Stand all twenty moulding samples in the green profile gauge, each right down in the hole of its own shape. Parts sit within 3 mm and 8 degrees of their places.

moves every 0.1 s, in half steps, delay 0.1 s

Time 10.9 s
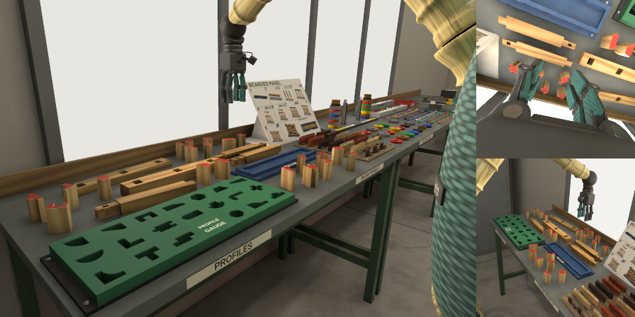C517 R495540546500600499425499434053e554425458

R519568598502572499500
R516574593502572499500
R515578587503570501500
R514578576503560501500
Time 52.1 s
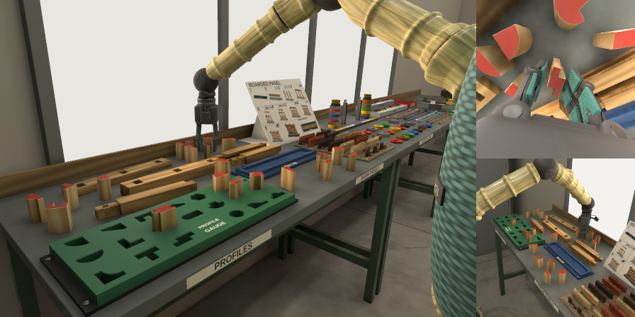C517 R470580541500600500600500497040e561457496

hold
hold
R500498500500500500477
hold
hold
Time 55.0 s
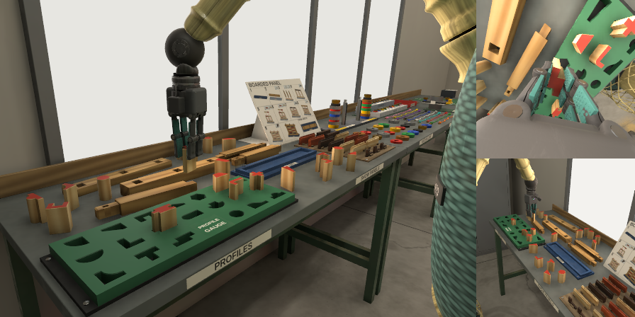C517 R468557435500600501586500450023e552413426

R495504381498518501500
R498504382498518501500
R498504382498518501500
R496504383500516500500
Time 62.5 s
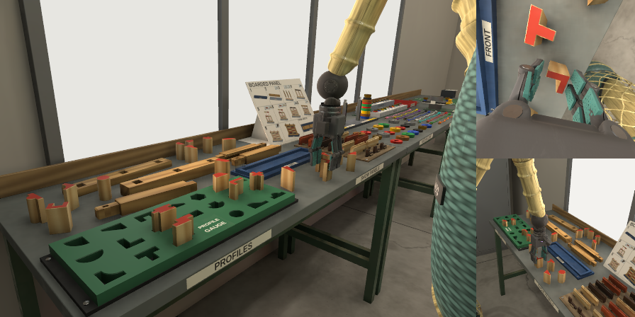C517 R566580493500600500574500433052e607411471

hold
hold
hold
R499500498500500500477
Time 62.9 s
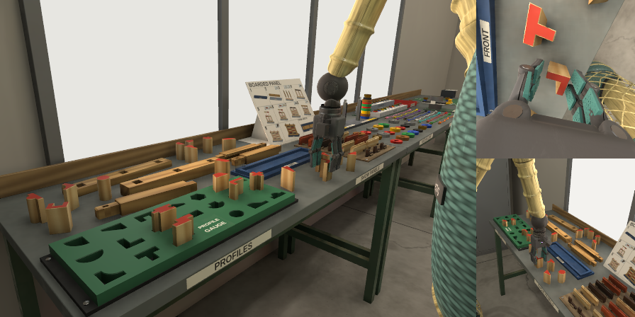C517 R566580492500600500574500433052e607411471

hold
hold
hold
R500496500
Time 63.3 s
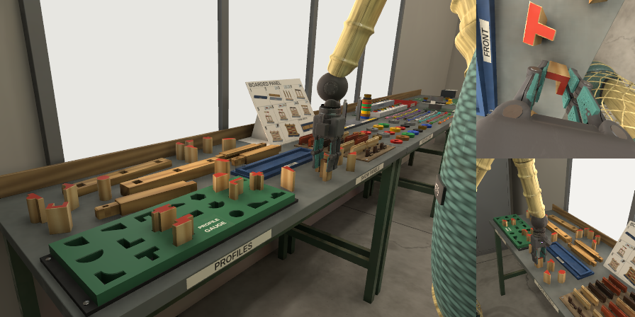C517 R566580492500600500574500433035e607411471

R500480500
R500462500500500500490
R498444496
R497432495e546468450
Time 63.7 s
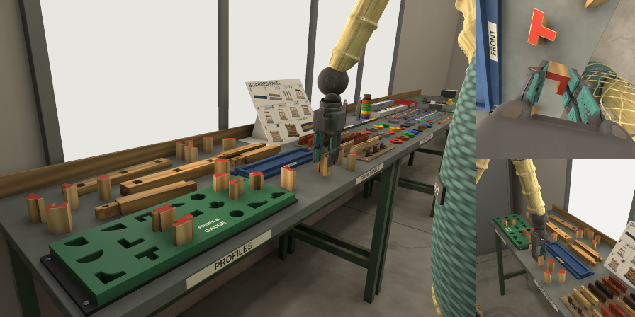C517 R566572492499600500574500433035e615407467

R483430484500502500500e503458422
R451434462500506500500e467460414
R424448440501514497500e446468420
R413470430499522498500e431480432
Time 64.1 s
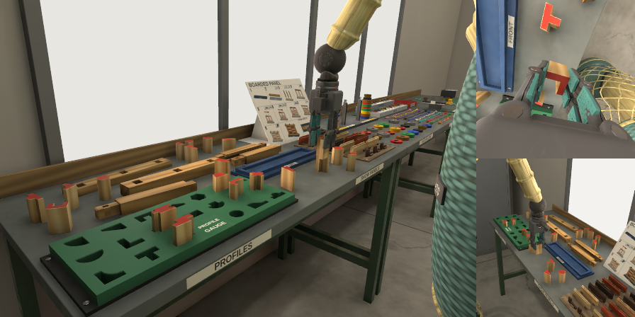C517 R556558485500600501571500429035e610399449

R406486427498530501500
R406492427499538503500
R405494425499540503500
R403496424499540503500
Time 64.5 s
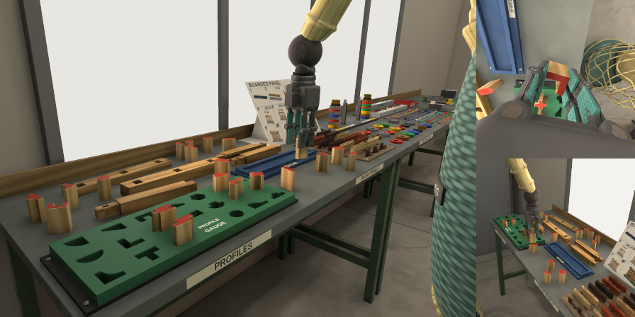C517 R536556468501600501550501413035e592397433

R404498426498542501500
R404500426498542501500
R405500423499540503500
R405500423499540503500
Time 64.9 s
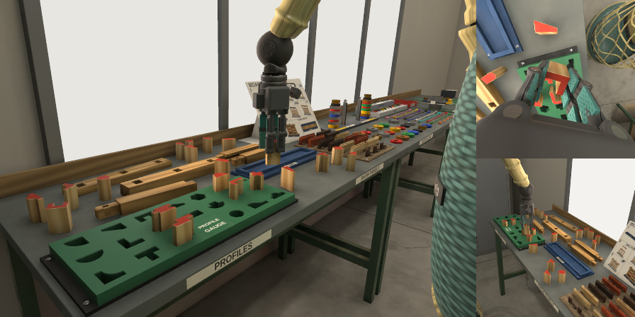C517 R515556451501600501521501402035e575399416

R404500426499542503500e435522421
R404504426498542501500e436526418
R404504426499540503500e442528426
R405504425499540503500e452526459
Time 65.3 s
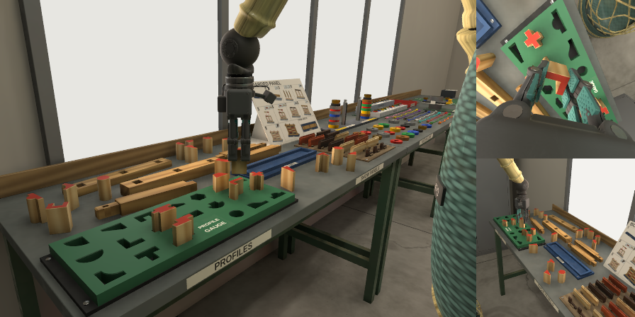C517 R494556434501600501490501401035e561405397

R404504426499542503500e461522495
R405506427498542501500e462524513
R405506427498540501500e460526518
R404506426499540503500e457528522
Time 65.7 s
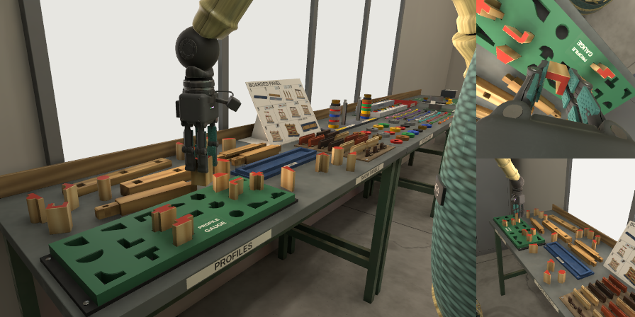C517 R474558418501600501460501408035e551411396

R403504424499540503500e454532524
R405506425499538503500e450536525
R408506430499530503500e450538525
R416506437499520503500e452538520
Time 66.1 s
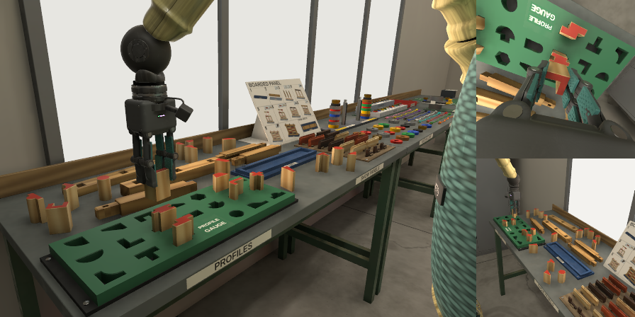C517 R453559401501600501437501423035e541418400

R434504450498512501500e462534517
R457504468e474524506
R476502483499502503500e487512500
R490498494
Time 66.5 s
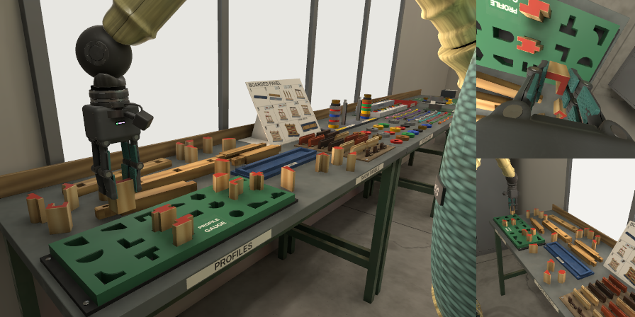C517 R442560393501600500432500426035e534424401

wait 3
R500500500
hold
hold
R512504489
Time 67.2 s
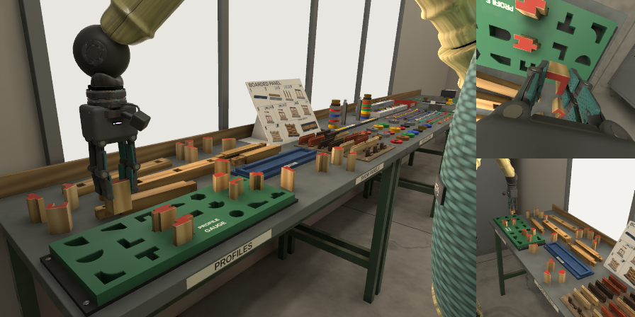C517 R442559393500600500432500426035e534424401

R527514477e506496504
R531532473e497504515
R525550478500498500500
R514556488
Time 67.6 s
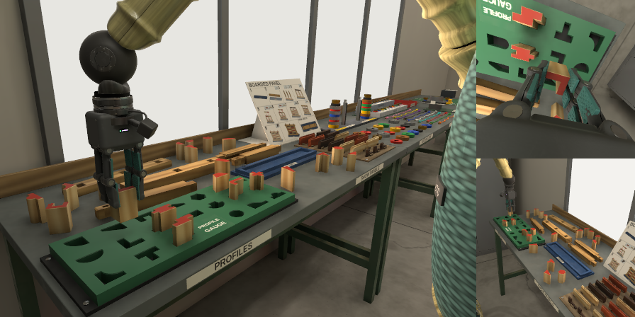C517 R447565388500600500432500426035e533425401

R504550495
R502536499
R500530500
R500528500
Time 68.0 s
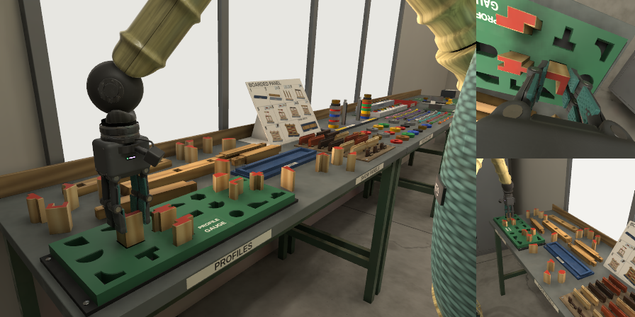C517 R449574387500600500433500426035e530428401

R500522500
R500512500
hold
hold
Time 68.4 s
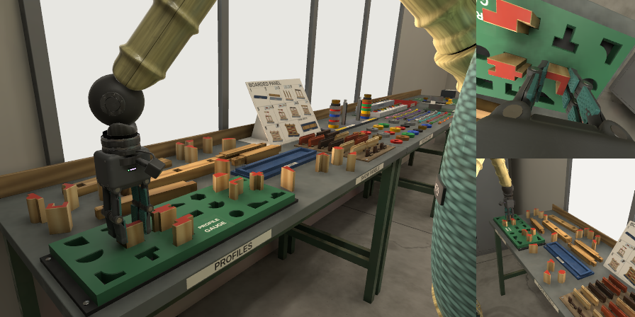C517 R448578387500600500433500426035e528430400

R500502500500500500510
R500500500500500500509
R500498500
R500490500
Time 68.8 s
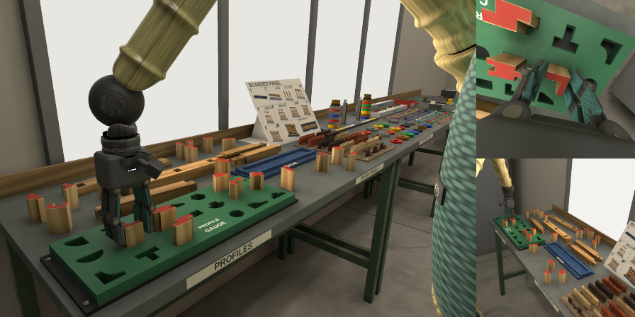C517 R448578387500600500433500426044e528431400

R502474499
R502458504
R503446523
R504444547
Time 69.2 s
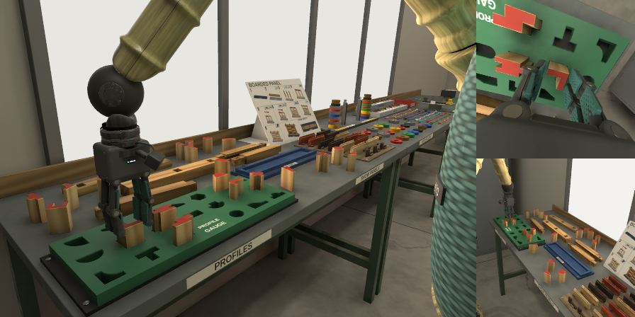C517 R449572388500600500433500426044e532426402

R504460583499498498500
R507476611499496498497e520490584
R506490622500494500500e520496591
R508492626500494500500
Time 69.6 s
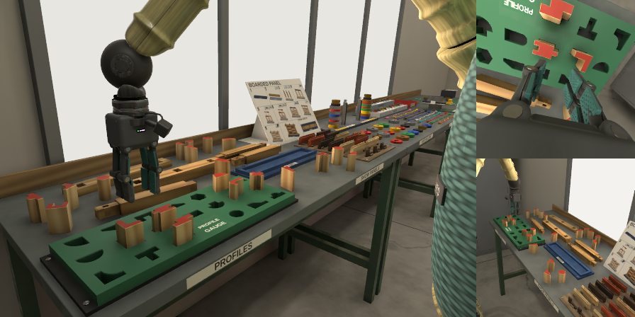C517 R450564408500600500434500424041e537423418

R508492622500494500500
R508494622502494499500
R509498623502492499500
R508500622500492500500
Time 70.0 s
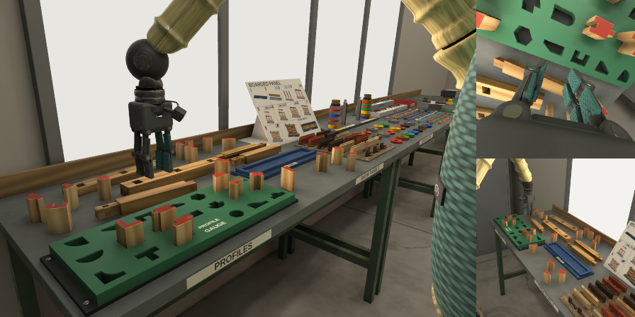C517 R451563436500600500438500421041e541424436

R509502623500494500500e520518579
R508502622503494501500e519520576
R506504622503494501500
R508506622502494499500
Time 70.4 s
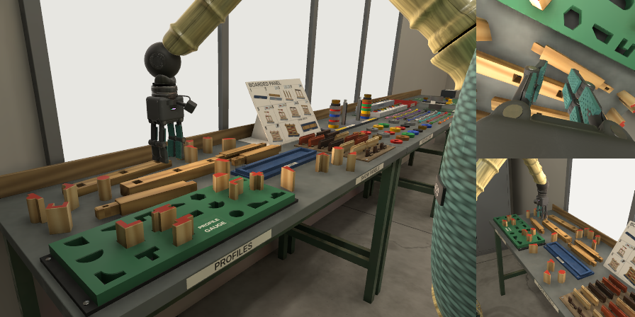C517 R453563463500600500443500418041e546429454

R508508622500494500500
R506508622501492502500
R509510623503492501500
R508510622502494499500e515542564
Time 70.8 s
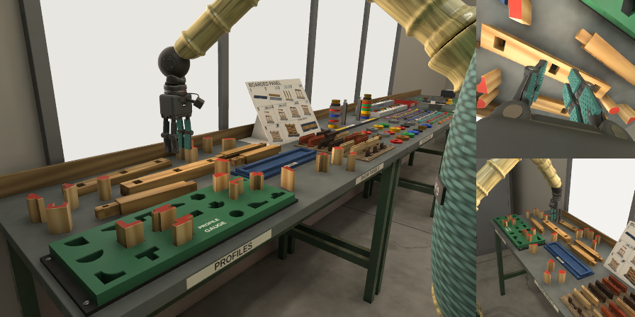C517 R455565491500600499447499415041e549437469

R507510620502494499500e515548564
R507512620501494502500
R507512611
R505508594502498499500
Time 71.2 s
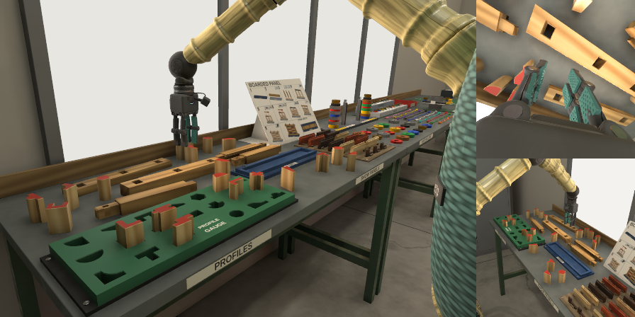C517 R456568518500600499451499413041e552448483

R502504566502498499500
R501504538
R500500513
R499498503
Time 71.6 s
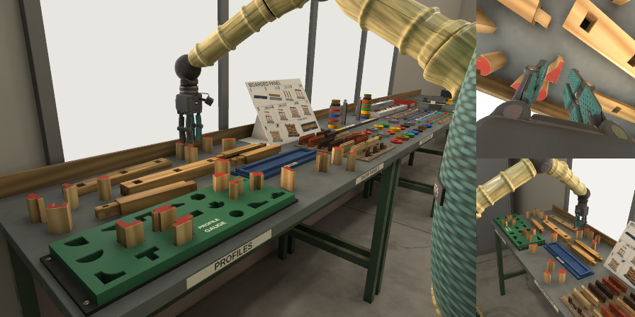C517 R457569531501600499452500412041e552453487

hold
hold
hold
hold
hold
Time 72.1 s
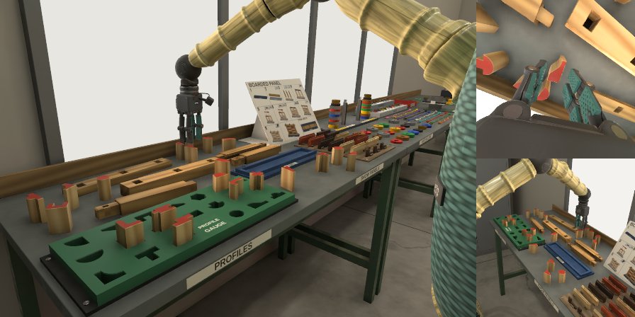C517 R457569531500600500452500412041e552452487

R500498496
hold
hold
hold
R499512498
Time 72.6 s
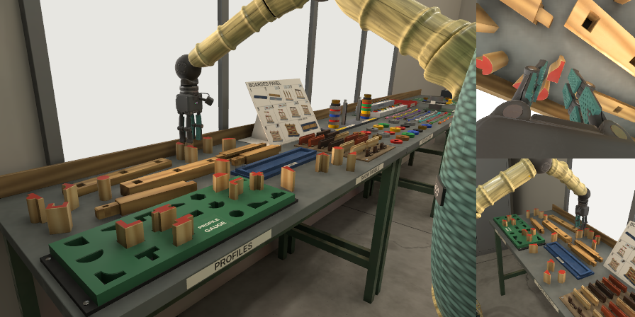C517 R457569531500600500452500412041e552452486

R499526498
R500540500
R500546500
R502538499
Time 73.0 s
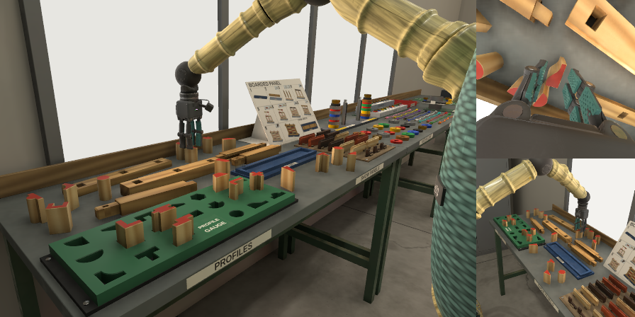C517 R457577531501600500452500412041e550456487

R501524497
R499508498
hold
hold
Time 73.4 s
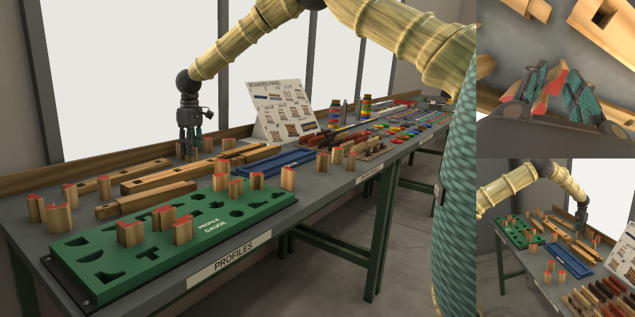C517 R457580531500600500452500412041e549458488

hold
R500500500500500500478
hold
hold
R501498497
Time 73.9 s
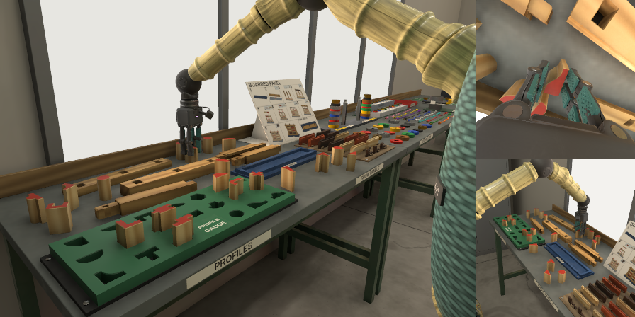C517 R457581531500600500452500412025e549458488

R501494497
R499480498
R500460500500500500490e516482501
R501432497
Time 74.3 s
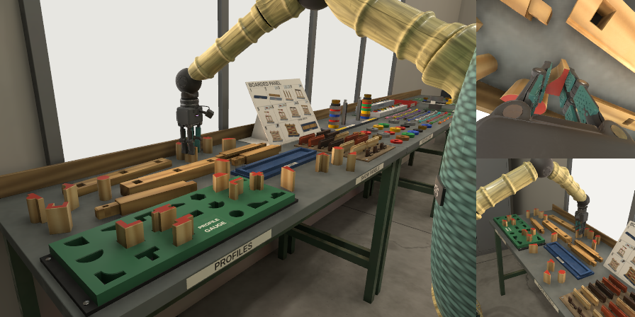C517 R457578531500600500452500412025e551456488

R505414488500498500500
R519418459500494500500
R533434425500488500500
R541456405500476500500
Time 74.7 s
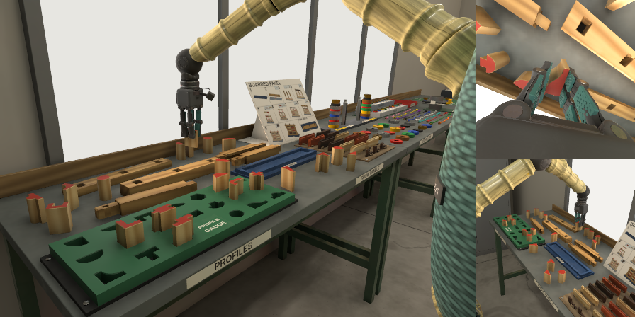C517 R460561525500600500455500411025e559442483

R546474396499464498500e551442481
R547490390499456498500e549452486
R549496390499454498500e544458484
R550498387499454498500e539462484
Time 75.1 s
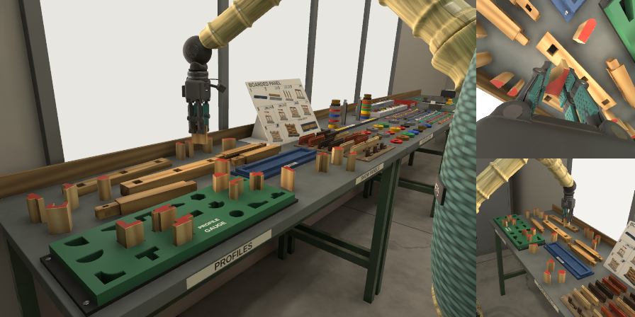C517 R470556502499600501482501402025e569430478

R548498388499454498500e536468486
R547502390499454498500
R547504390497454499500
R546504389497454499500
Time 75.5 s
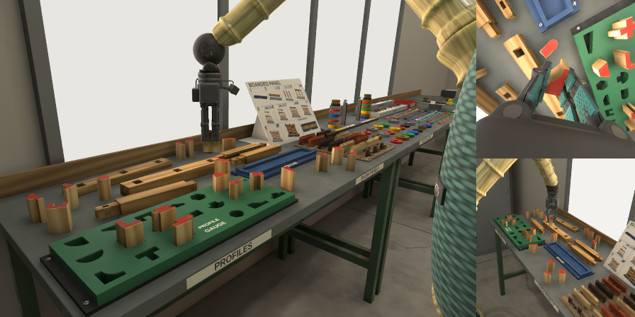C517 R481556478500600501516501401025e576423474

R548504388499454498500
R549508390499454498500e515484486
R547508390497454499500e512488489
R547508390497456499500e506488486
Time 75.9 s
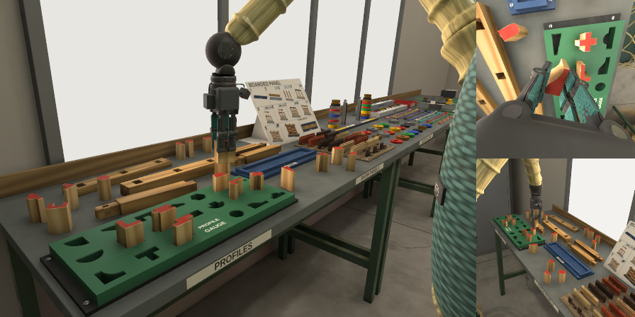C517 R490557456500600501546501411025e579419471

R547508390499458498500e499486480
R543508399499468498500
R537508414497480499500
R525506440497488499500
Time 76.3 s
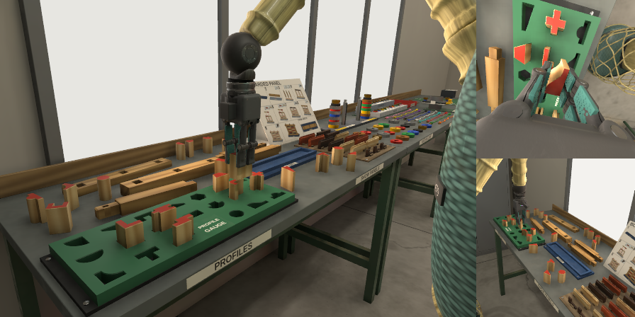C517 R501558433500600501570501429025e579415465

R516504465
R507502483
hold
hold
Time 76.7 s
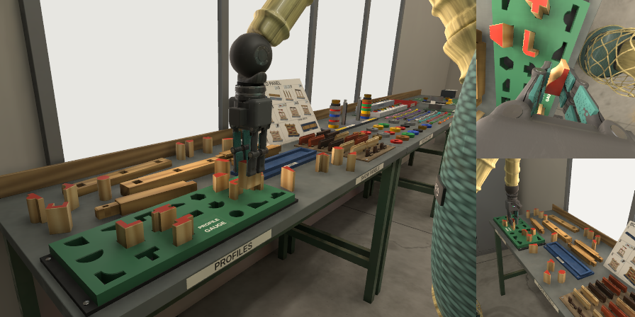C517 R505559424500600500574500432025e578413461

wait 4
R500500500
hold
hold
R511506512
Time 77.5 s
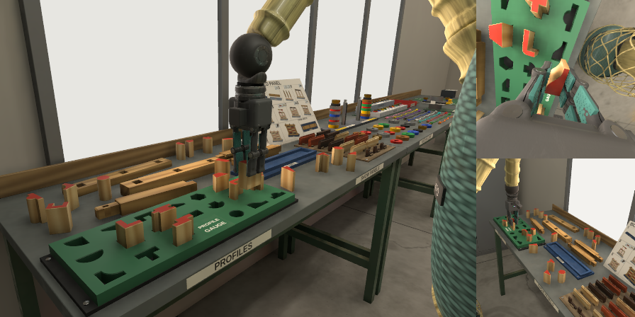C517 R505559424500600500574500432025e578413461

R522514525
R525534528
R521550523500502500500e478512505
R510554511e464514496
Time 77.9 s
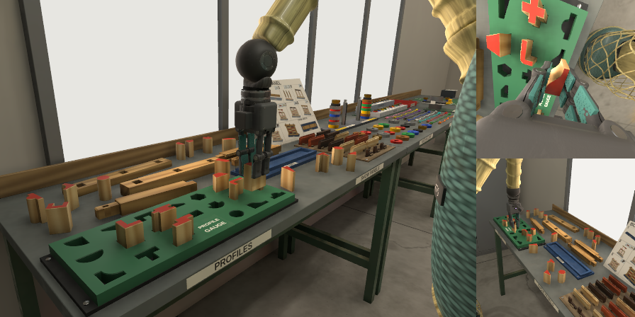C517 R509565429500600499573499432025e577415463

R504546503e459512490
R500536500e465510489
R500530500e470508490
R500526500e475508490
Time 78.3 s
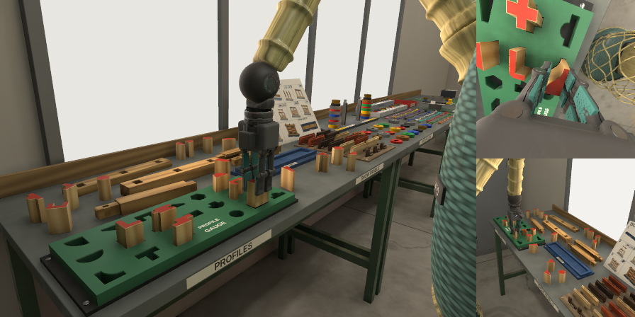C517 R510575430500600499573499432025e569418461

R500522500e478506491
R500512500e487504493
Re495500496
hold
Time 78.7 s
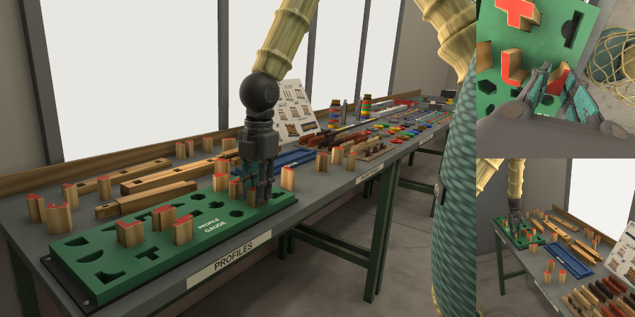C517 R510578430500600499573499432025e566419461

hold
R500502500503500501510
R500500500503500501509
R499498498500500500500
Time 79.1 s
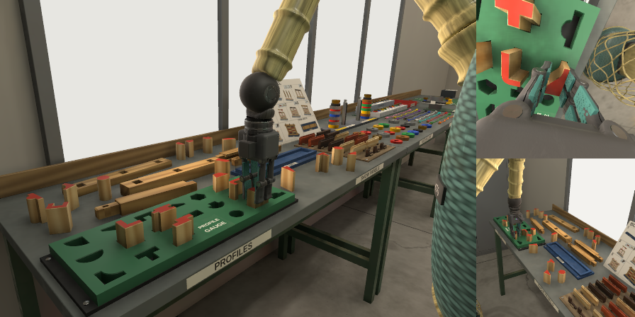C517 R510578430500600500573500432031e566418459

R500490500
R500476500
R501460502e540490518
R510448515e563488531
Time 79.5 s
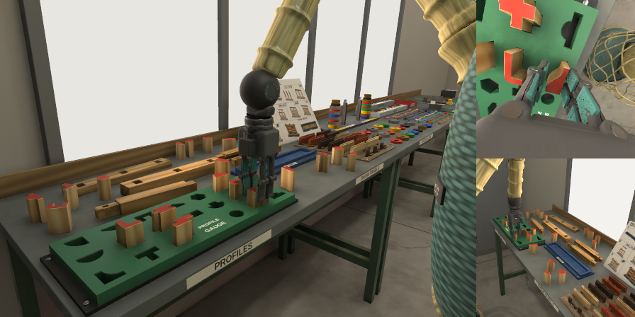C517 R510575430500600500573500432034e571417462

R521442536e584488540
R538454566e598494551
R552472588500502500516e602504558
R560484600e604512559
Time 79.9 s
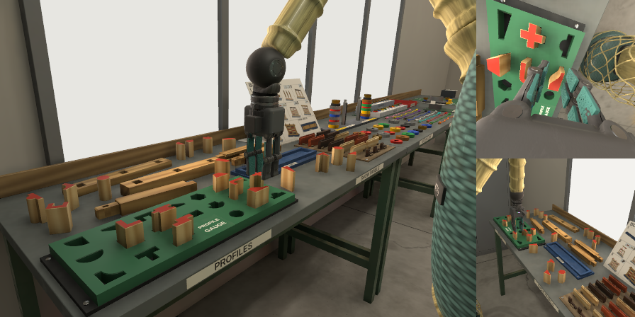C517 R516564441499600500573500431034e592415473

R563492601e602516554
R566498599501502497500e600518546
R570502597e598520538
R573506595502502499500e597520531
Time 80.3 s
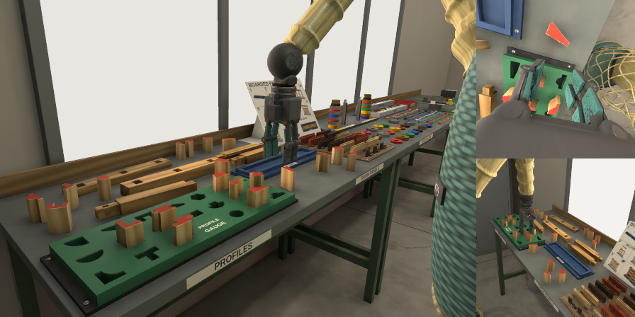C517 R530562463500600499572499430050e616420485

R573508591e591520525
R558508569504502498500e567514513
R542508551e525486483
R535506543e478448444
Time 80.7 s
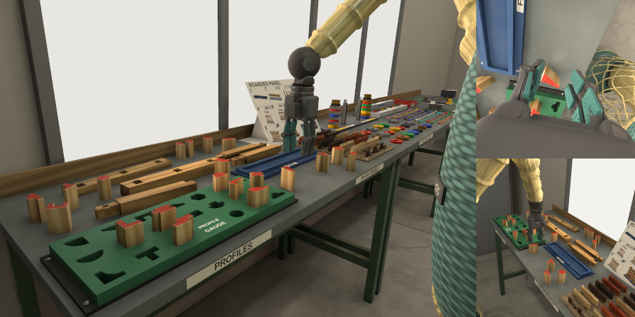C517 R543564480499600499571500430050e631424489

R534502541502502499500e460438431
R549506556e461446432
R567512578502502499500e472460445
R571514583e485476467
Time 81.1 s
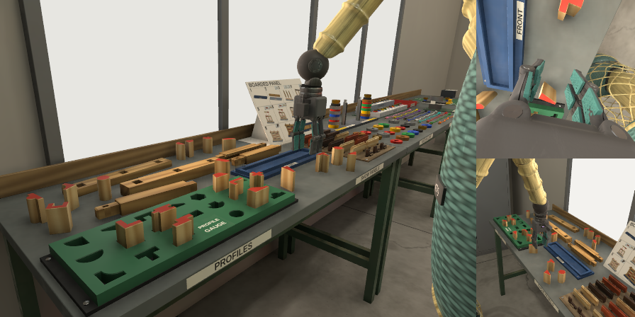C517 R554566493500600499570500429050e625412474

R566512572e494488483
R549508551e495494494
R530506532e496498497
R515504517e495498498
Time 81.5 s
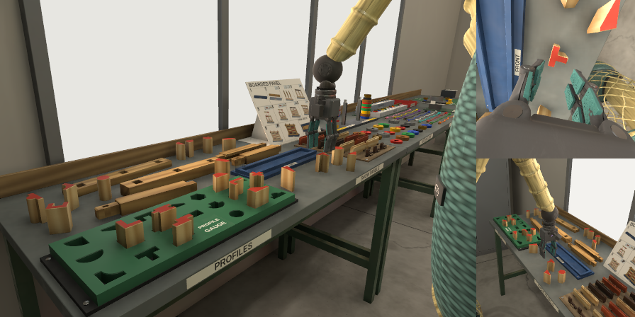C517 R566568507500600499570500428050e625411473

hold
hold
hold
hold
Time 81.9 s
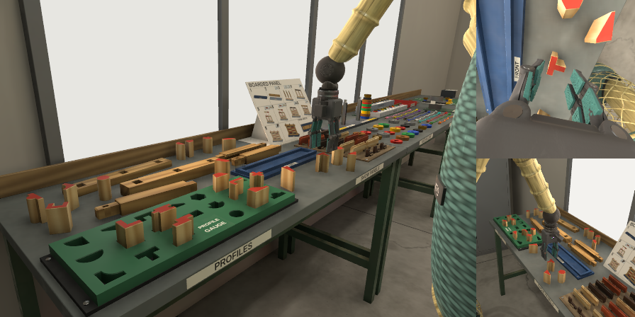C517 R567569508500600500570500429050e624411473

R499512498
R499526498
R497540499
R498546501501498502500
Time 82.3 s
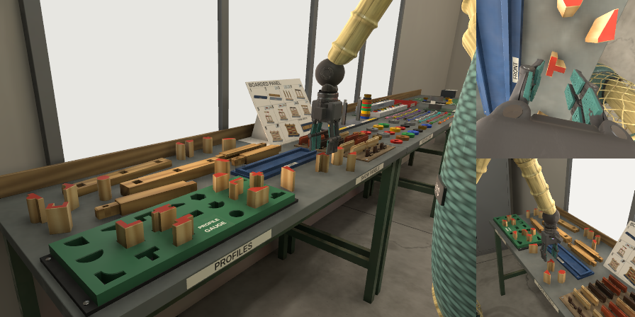C517 R567573508500600500570500429050e620413476

R500538500
R501524497
hold
hold
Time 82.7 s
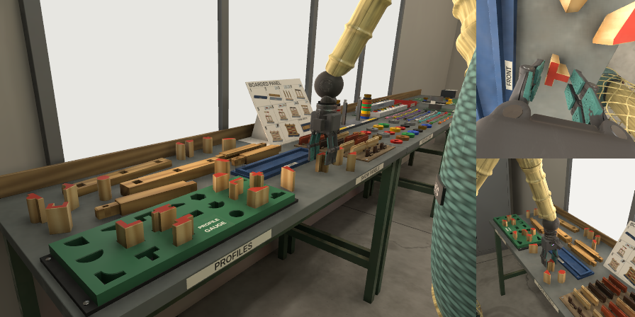C517 R567580508500600500571500429050e615415479

R500498500
hold
R500500500500500500477
hold
